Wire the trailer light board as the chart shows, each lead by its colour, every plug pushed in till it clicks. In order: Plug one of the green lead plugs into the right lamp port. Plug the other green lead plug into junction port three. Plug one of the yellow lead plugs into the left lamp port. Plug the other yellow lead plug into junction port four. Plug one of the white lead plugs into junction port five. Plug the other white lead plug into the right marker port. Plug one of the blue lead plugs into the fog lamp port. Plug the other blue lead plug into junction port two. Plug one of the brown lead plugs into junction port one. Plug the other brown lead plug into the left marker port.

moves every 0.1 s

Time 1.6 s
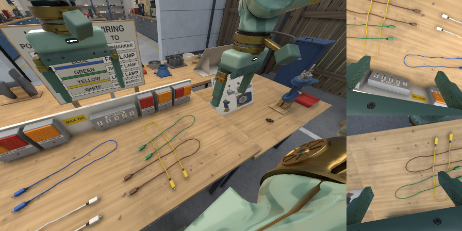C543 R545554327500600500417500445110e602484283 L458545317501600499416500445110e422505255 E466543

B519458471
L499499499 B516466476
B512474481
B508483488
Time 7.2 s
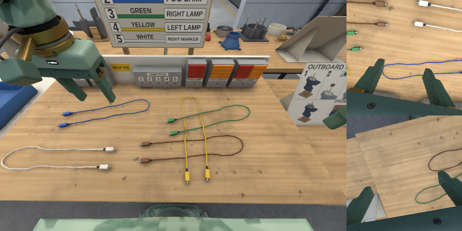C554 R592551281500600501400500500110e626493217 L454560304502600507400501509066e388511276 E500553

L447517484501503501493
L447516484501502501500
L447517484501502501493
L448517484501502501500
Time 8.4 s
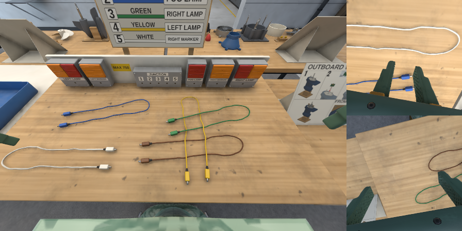C554 R592550281500600501400500500110e626493217 L392580286504599514402501519032e367549214 E500553

L476508493500501501500e505512485
L488503496e502506492
L495500499500500501497
L499500499500500501497
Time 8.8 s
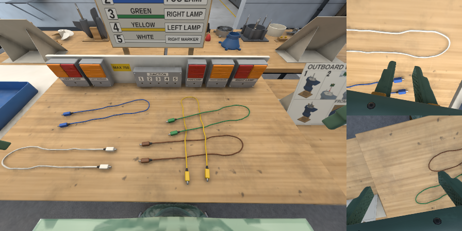C554 R592551281500600501400500500110e626493218 L387581284503599514402500520029e369552210 E500553

hold
hold
L500500500
hold
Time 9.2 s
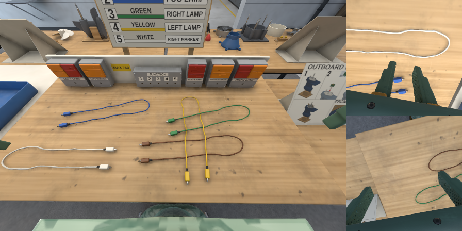C554 R592551281500600501400500500110e626493218 L387581284503599514402500520029e369552210 E500553

hold
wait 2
R500500500
R501501502500499502500
R502503504501497504500
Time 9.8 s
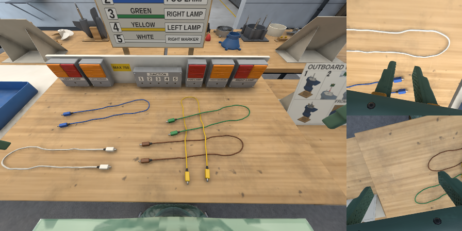C554 R592551282498600501400498499110e627493218 L387581284503599514402500520029e369552210 E500553

R503506506503496507500
R502509509504494509500
R501511511504492510500
R499514514505490512500
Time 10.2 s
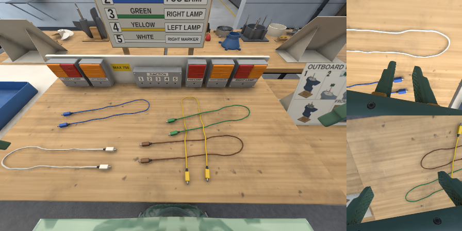C554 R593555286485599505402485489110e633504219 L387581284503599514402500520029e369552210 E500553

R496517517506488513500e521545512
R492520520507486514500e519551519
R486522523507484514500e516553524
R478523525507481513500e511554533
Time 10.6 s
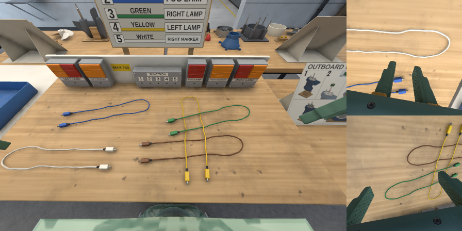C554 R588563295463593508412468466110e641524226 L387581284503599514402500520029e369552210 E500553

R470524527508478513500
R462523527509477512500e499550545
R454521527510475511500e493546547
R446518525511473509500e485541554
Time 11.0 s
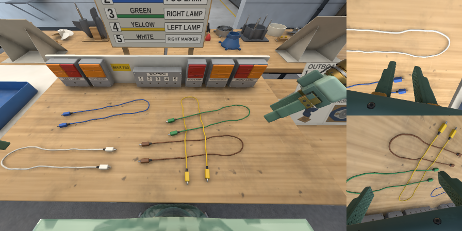C554 R572573306446584503436461434110e641545245 L387581284503599514402500520029e369552210 E500553

R441516522511472507500e478536556
R437512518512471506500e472528556
R435509513513471504500e468520554
R435508507513472502500e464513552
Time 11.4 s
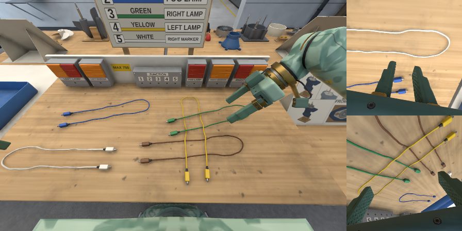C554 R549578313441580494468469410110e630558269 L387581284503599514402500520029e369552210 E500553

R437506503513473501500e462507548
R442504499513474500500e461501542
R447503496513476499500e462497537
R454502494511479498500e465495531
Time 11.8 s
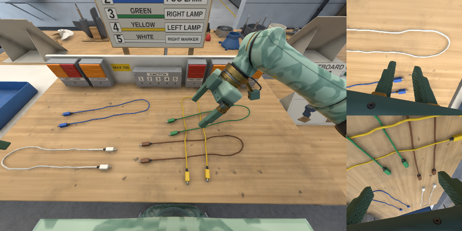C554 R522581313446583485509488401110e613559287 L387581284503599514402500520029e369552210 E500553

R462502493510482498500e468494525
R470502493509485498500e474493518
R477502493507488499500e480495513
R484501495505492499500e486496509
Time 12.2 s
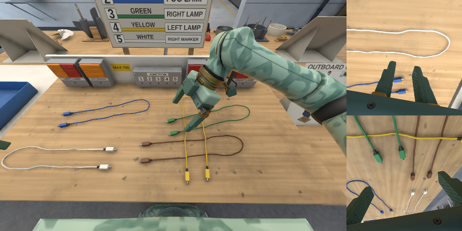C554 R509582310452586484529499404110e602557296 L387581284503599514402500520029e369552210 E500553

R492501498503496499500e492497505
R497500499501498500500
R500499499
hold
hold
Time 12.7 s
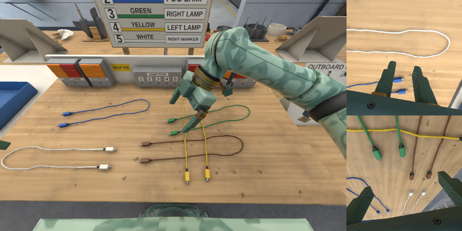C554 R508582310453587484532500405110e599556297 L387581284503599514402500520029e369552210 E500553

hold
hold
R501499500
hold
R501499499
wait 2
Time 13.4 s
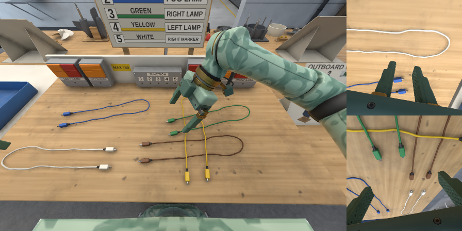C554 R508582310453587484532500405110e600556297 L387581284503599514402500520029e369552210 E500553

R500501501500500500485
R500506505
R500512509500500500468
R500519516
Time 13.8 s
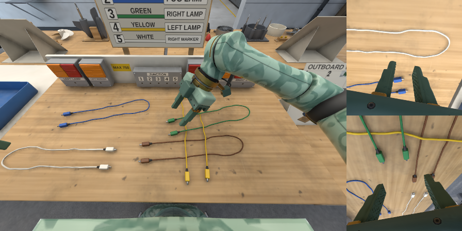C554 R508584312453587484532500405066e599558297 L387581284503599514402500520029e369552210 E500553

R500524520500500500475
R500526521
R501524520500501499489
R501519516
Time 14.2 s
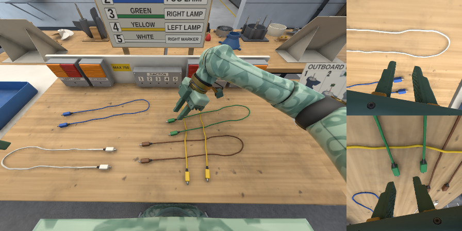C554 R508595321453587483532499405030e596563297 L387581284503599514402500520029e369552210 E500553

R500513510501500500500
R500507504
hold
hold
R500499500
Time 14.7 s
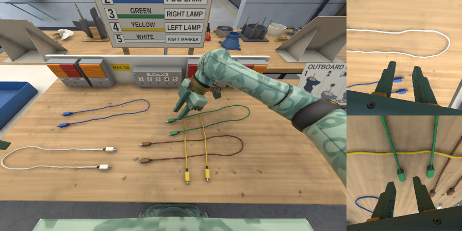C554 R508598323453587484532500405030e595565296 L387581284503599514402500520029e369552210 E500553

R499500500
R496505500500502500500
R492511500500503500500
R490515500500503500500
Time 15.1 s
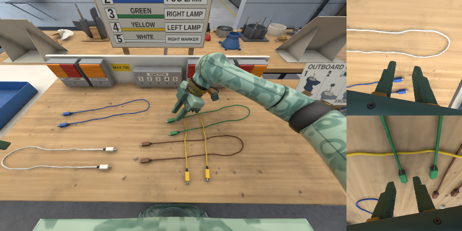C554 R507601324453587485530500404030e594567296 L387581284503599514402500520029e369552210 E500553

R489517499
R491515498
R494511498
R496506498
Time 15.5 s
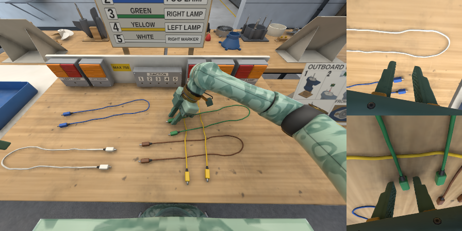C554 R503607323453587486528499404030e591570296 L387581284503599514402500520029e369552210 E500553

hold
hold
R501499500500501500470
hold
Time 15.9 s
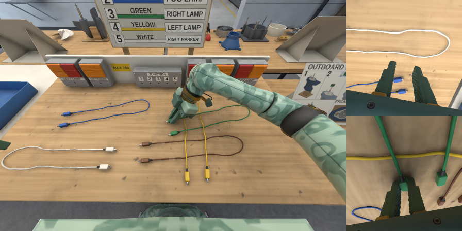C554 R503607323453587486527500404013e591571296 L387581284503599514402500520029e369552210 E500553

hold
hold
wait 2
R504490501500502500500
R509480504500506500500
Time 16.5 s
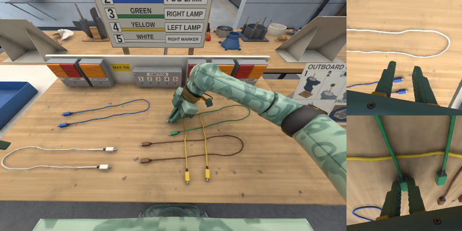C554 R503606323452587487526500404013e592570296 L387581284503599514402500520029e369552210 E500553

R516470508501511500500
R523467511500515500500
R529472513500518500500
R533481514500519500500
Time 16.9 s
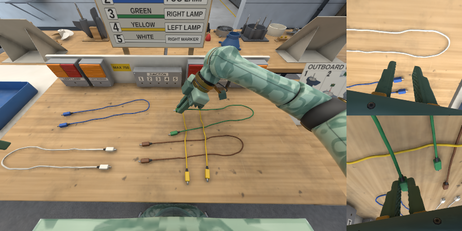C554 R512594328451587497506500400013e601562295 L387581284503599514402500520029e369552210 E500553

R535490515500519500500
R535494515500519500500
R536496515500519500500
R536496515500519500500
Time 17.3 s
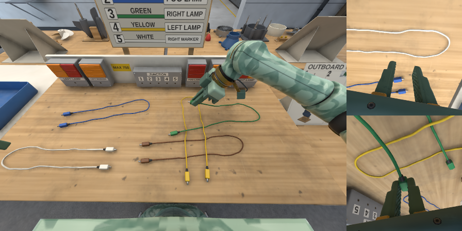C554 R527591334452587511478500402013e612559288 L387581284503599514402500520029e369552210 E500553

R536496515500520500500
R536496515500520500500
R537496515500519500500
R537496515500519499500
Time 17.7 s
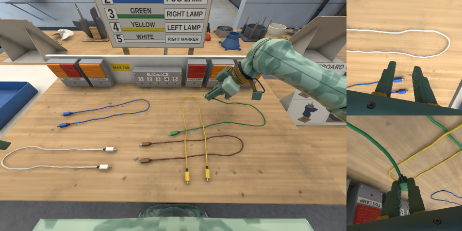C554 R542589341456587524452500412013e620557282 L387581284503599514402500520029e369552210 E500553

R537496515500520499500
R537496514500519500500
R537496514500519500500
R537496514500519500500
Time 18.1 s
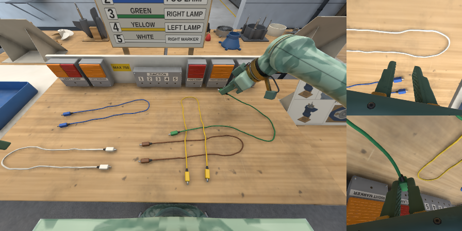C554 R558588347465587535429500429013e626554276 L387581284503599514402500520029e369552210 E500553

R538496515501520499500
R538496514501520499500
R538496514500519500500
R537497514500519500500
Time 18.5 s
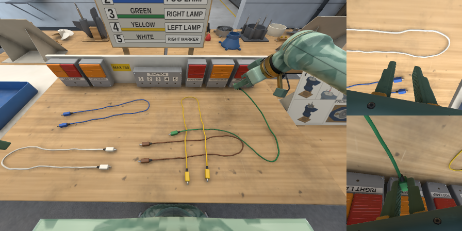C554 R572586352475587543414500449013e629552272 L387581284503599514402500520029e369552210 E500553

R535499513500519500500
R532502513500519499500
R527508512500518499500
R520514511501516500500
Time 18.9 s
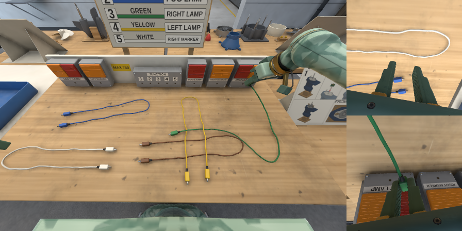C554 R587587358489587548403500478013e630551271 L387581284503599514402500520029e369552210 E500553

R514521510501515500500
R510525509500513500500
R505524508500511499500
R503520506500508499500
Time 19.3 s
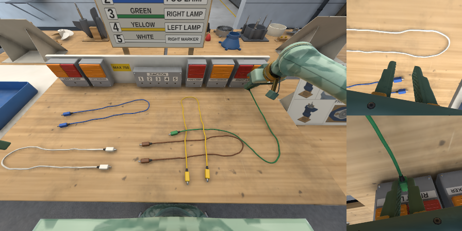C554 R592597363499587549400500497013e628555273 L387581284503599514402500520029e369552210 E500553

R500511502501504500500
hold
R500500499500500500500
hold
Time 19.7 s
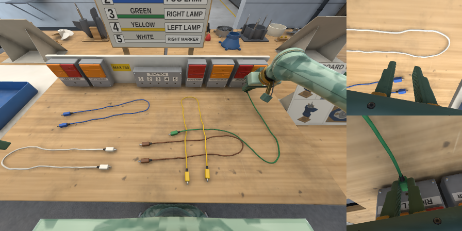C554 R592600363500587550400500501013e627556273 L387581284503599514402500520029e369552210 E500553

hold
R501500504500501500500
R502500507499501500500
R501500510499501500500
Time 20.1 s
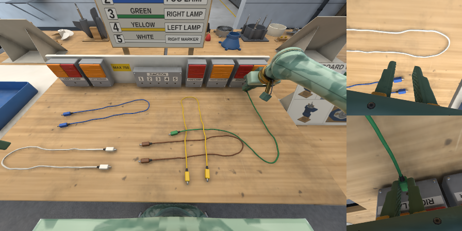C554 R593600365501587549400500501013e626556274 L387581284503599514402500520029e369552210 E500553

R501500510
R501499508500501500500
R500499507
R500499506
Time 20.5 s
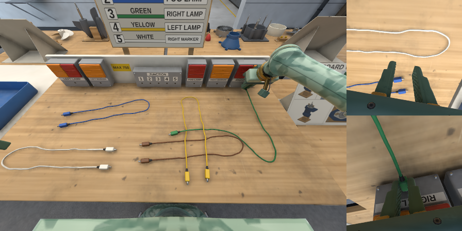C554 R593600368501587548400500503013e624557277 L387581284503599514402500520029e369552210 E500553

R500499506
R501499507
R501499508
R501499509
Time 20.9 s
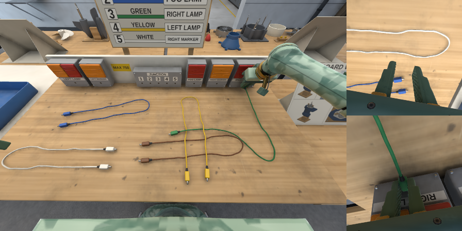C553 R593600370501588547400500502013e623557279 L387581284503599515402500520029e369552211 E500553

R501499511
R501499509
R501499507
R501499503
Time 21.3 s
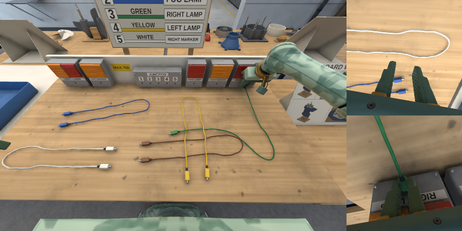C553 R593601372501588547400500502013e622557281 L387581285503599515402500520029e369552211 E500553

R501499499
R500499498
R500499499
hold
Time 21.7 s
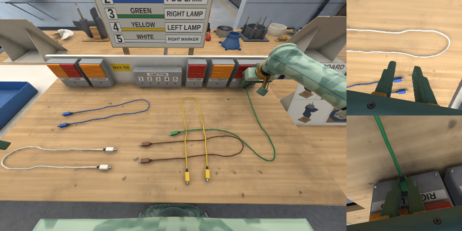C554 R593600371501587548400500503013e623557279 L387581284503599514402500520029e369552210 E500553

hold
R500499499500500500517
hold
hold
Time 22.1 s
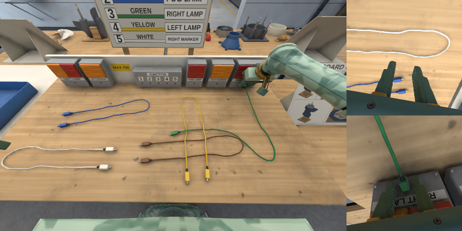C554 R593600371501588548400500503030e623557279 L387581284503599514402500520029e369552210 E500553

hold
R500498499500499500500
R499491495500497500500
R498482489500493500500
R494475482500489500500
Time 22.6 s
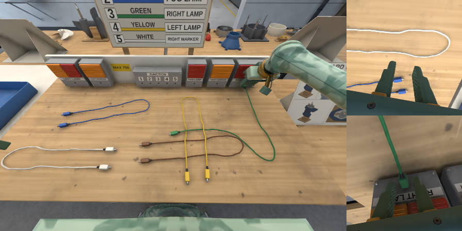C554 R593598369500588548400500500030e624556277 L387581284503599514402500520029e369552210 E500553

R487472478500485501500
R479478476500482501500
R473487476500481500500
R468494477500480500500
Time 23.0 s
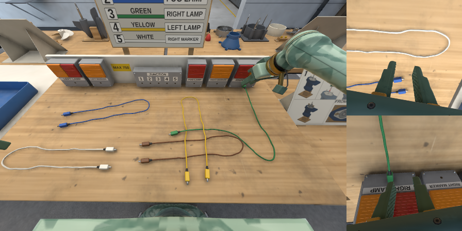C554 R585588359488587547403500474030e629552272 L387581284503599514402500520029e369552210 E500553

R465498477500480500500
R465500477500481501500
R465500477499481501500
R465500477499480500500
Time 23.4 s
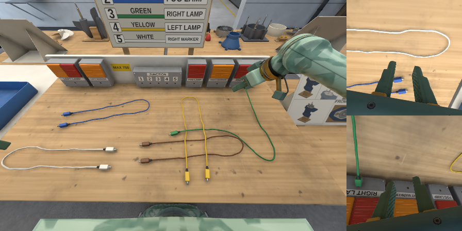C554 R570588350475587542414500449030e629553272 L387581284503599514402500520029e369552210 E500553

R465500477500480500500
R465500476500481501500
R465500476500481501500
R465500476499481500500
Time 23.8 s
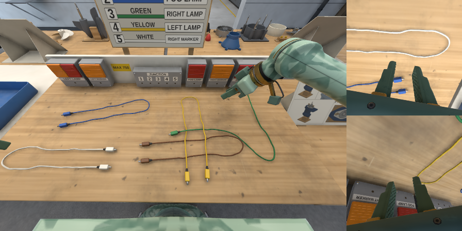C554 R556588340464587534432501427030e627555274 L387581284503599514402500520029e369552210 E500553

R466500477499481500500
R466499477500481501500
R466500476500480501500
R467500476500481500500
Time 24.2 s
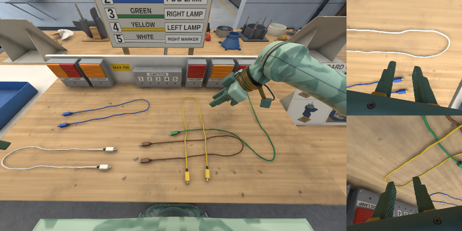C554 R541588330456587522455500411030e623557278 L387581284503599514402500520029e369552210 E500553

R467500476500481500500
R467500476500481501500
R467500476500481501500
R468500477499481500500
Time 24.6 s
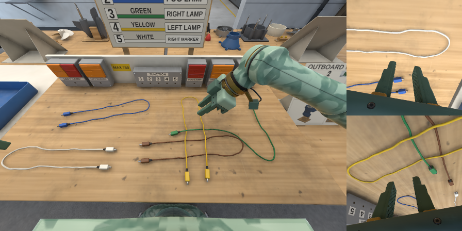C554 R527588321451587510481500402030e617559284 L387581284503599514402500520029e369552210 E500553

R469501477500481500500
R473504480500481500500
R478507482500481501500
R485510487499482501500
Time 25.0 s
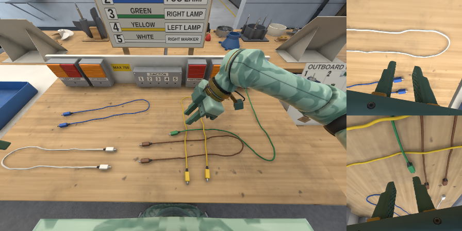C554 R516590312451587496509500400030e608561290 L387581284503599514402500520029e369552210 E500553

R491513491500484500500
R496512495500488500500
R499509497500492500500
R500504499500496500500
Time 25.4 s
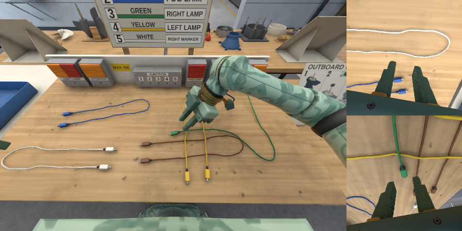C554 R513595310452587486527500404030e605565291 L387581284503599514402500520029e369552210 E500553

hold
hold
hold
R495508498500501500500
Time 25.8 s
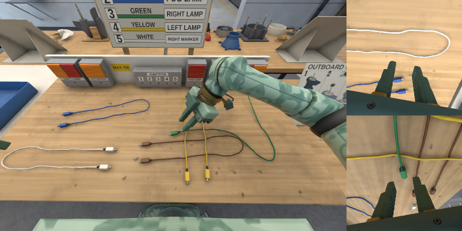C554 R513596310452587486528500404030e604565292 L387581284503599514402500520029e369552210 E500553

R490516497500503500500
R486521496500503500500
R486521496
R488519497501501500500
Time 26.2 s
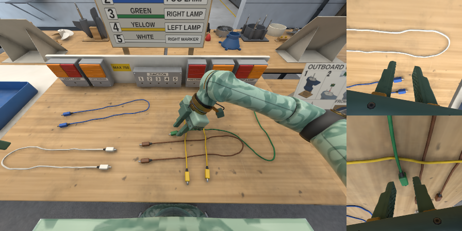C554 R508603309452587487526500403030e601570291 L387581284503599514402500520029e369552210 E500553

R491515497
R495509498
hold
hold
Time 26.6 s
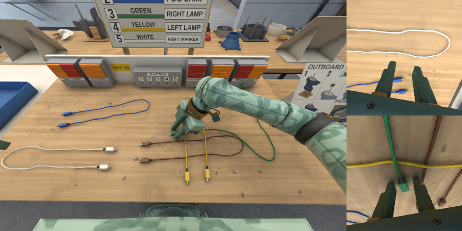C554 R506608308452587488525500403030e599573291 L387581284503599514402500520029e369552210 E500553

R501499500500500501470
hold
hold
hold
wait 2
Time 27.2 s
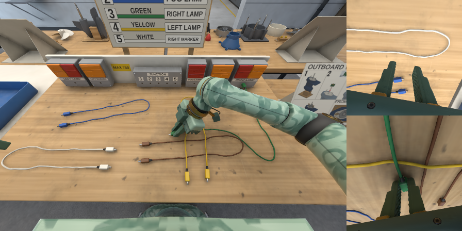C554 R506608308451587488525500403013e599573291 L387581284503599514402500520029e369552210 E500553

R498490504500503500500
R496480508500507500500
R493470514500511500500
R492467519500515500500
